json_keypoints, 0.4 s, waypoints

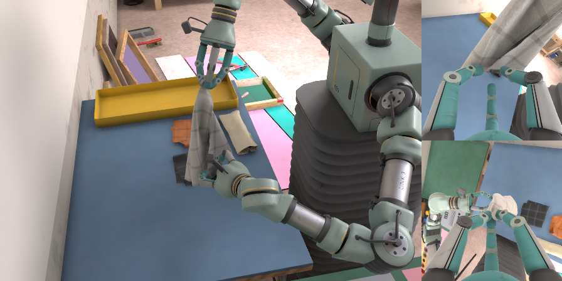R 517 118 418, 33 41 -85, -13 -87 -48, 0, tips 0 -7 147, 8 6 149, -5 2 148. L 524 202 201, 31 -86 -40, -35 -50 79, 35, tips 0 25 147, 22 -13 147, -22 -13 147. Base. Camera 609 1028 961, -8 -78 -62, -99 14 -5
{"right": {"points": [477.3, 68.6, 520.1, 518.5, 127.0, 423.2, 515.8, 109.6, 413.6], "thumb": [0.0, -7.1, 147.4], "index": [8.3, 5.6, 149.0], "middle": [-5.3, 1.9, 147.6]}, "left": {"points": [487.2, 305.8, 249.8, 514.7, 188.8, 223.2, 533.9, 216.2, 179.5], "thumb": [0.0, 25.5, 146.9], "index": [22.2, -12.6, 147.0], "middle": [-22.1, -12.9, 146.7]}, "base": [0.0, 0.0, 0.000]}

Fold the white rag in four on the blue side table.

{"right": {"points": [477.0, 68.7, 520.2, 519.4, 134.1, 427.1, 514.6, 102.8, 409.9], "thumb": [0.0, 9.7, 137.4], "index": [-17.0, -9.5, 131.2], "middle": [16.2, -9.2, 131.1]}, "left": {"points": [488.9, 299.9, 250.5, 516.1, 182.8, 223.9, 535.6, 210.1, 180.3], "thumb": [0.0, 25.4, 147.0], "index": [22.1, -12.4, 147.0], "middle": [-22.8, -13.2, 146.1]}}
